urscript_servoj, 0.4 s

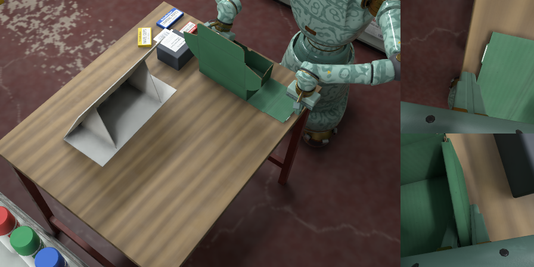R joints 90 41 -80 109 82 -94 91, 602 -154 28, 46 6 -88, 11 -99 -1, 11. L joints 108 48 -100 98 120 -97 87, 556 254 22, 0 0 -100, 12 -99 0, 0. Torso joints 177. Base. Camera 1545 755 1459, -38 -39 -84, -72 69 1
servoj([1.5656, 0.7086, -1.3991, 1.9080, 1.4247, -1.6462, 1.5925]) # right
rq_move(229) # right
servoj([1.8924, 0.8370, -1.7490, 1.7189, 2.0868, -1.6972, 1.5161]) # left
rq_move(255) # left
set_torso([0.177])
set_base([0.000, 0.000, 0.0000])

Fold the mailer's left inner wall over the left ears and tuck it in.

servoj([1.5473, 0.7136, -1.4014, 1.9084, 1.3904, -1.6226, 1.5762]) # right
servoj([1.8600, 0.8317, -1.7485, 1.7090, 2.0497, -1.6678, 1.4983]) # left
set_torso([0.176])
set_base([0.000, 0.000, -0.0002])
